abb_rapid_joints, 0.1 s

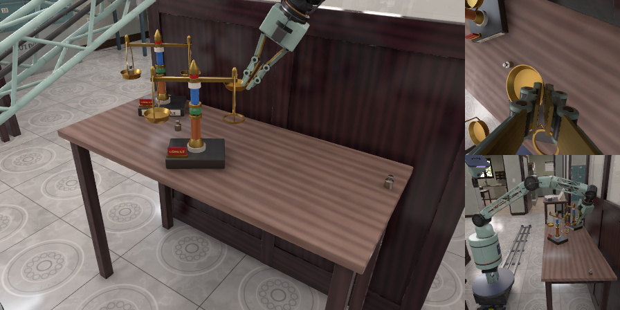R joints 21 57 49 25 90 -34, 964 -210 975, -9 48 -87, 13 -86 -49, 5. Torso joints 11. Base. Camera -105 -638 1365, 79 35 -50, 42 -91 2
MoveAbsJ [21.2,56.8,49.4,24.8,90.1,-33.8], vmax, fine, tool0;
g_MoveTo 5.0;
Set_torso [11.2];
Set_base [0.0,0.0,0.0];

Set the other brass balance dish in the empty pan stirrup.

MoveAbsJ [24.6,55.7,52.0,25.2,89.0,-35.5], vmax, fine, tool0;
g_MoveTo 0.1;
